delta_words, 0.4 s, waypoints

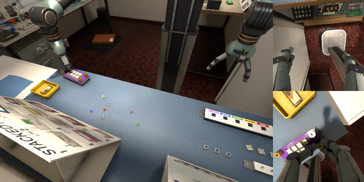R -362 424 557, 0 100 -1, -54 0 84, 6, tips 0 -11 145, 12 12 146, -12 11 146. L 389 409 466, 0 100 1, -87 -1 49, 126, tips 0 75 145, 12 -74 147, -12 -74 147. Base. Camera 471, -2 75 67, 100 3 0

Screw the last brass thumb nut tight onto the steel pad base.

R left 2 near 1 cw 34 close 6t500514493i500489495m500490496 L right 0 tipaway 0 B500500500
